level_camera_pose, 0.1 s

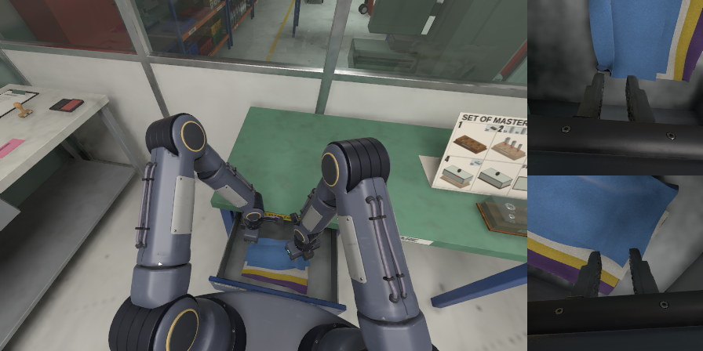R 133 821 297, 0 100 0, 92 0 40, 30. L -33 799 362, 0 100 0, -20 0 -98, 24. Base. Head 10 50. Camera 1586, 0 77 64, 100 0 0
R533705324500600500592500540030 L492700340500600500480500402024 B500500500 E500500

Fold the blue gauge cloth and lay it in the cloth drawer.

R533706324500600500595500532030
